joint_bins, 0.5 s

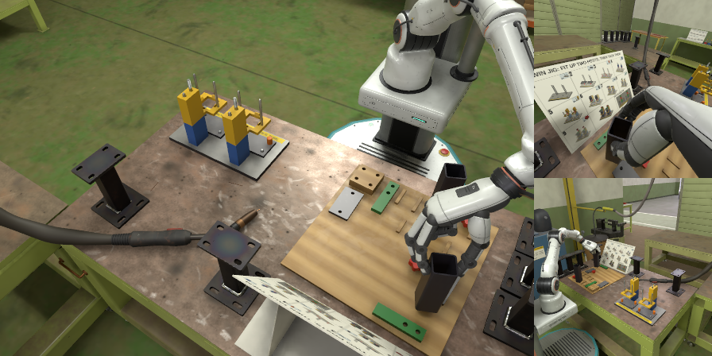R joints -39 40 69 -69 79 110, 741 345 198, 39 17 -91, 38 -93 -1, 44, tips 21 35 176, 33 99 178, 8 100 177, -15 61 79, -31 59 72. Torso joints 341. Base. Camera 1274 324 981, -52 -40 -76, -57 82 -5

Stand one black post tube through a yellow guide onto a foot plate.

140 87 175 127 150 147 54 128 128 128 128 128 128 128 128 128 128 128 128 128 128 128 128 128 128 128
